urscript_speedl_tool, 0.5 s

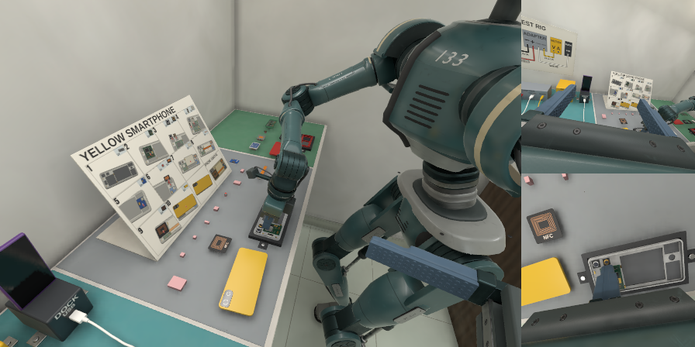R 47 517 493, -19 98 5, 31 1 95, 0. L 82 177 88, -84 7 54, 54 -5 84, 110. Base. Camera 546, 3 58 82, 100 -6 0

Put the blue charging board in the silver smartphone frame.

speedl(in_tool([0.064, 0.093, -0.028, 0.01, 0.04, 0.00]), a=5) # right
rq_move(167) # right
speedl(in_tool([0.000, 0.000, 0.000, 0.00, 0.00, 0.00]), a=5) # left
rq_move(0) # left
set_base([0.000, 0.000, 0.000])
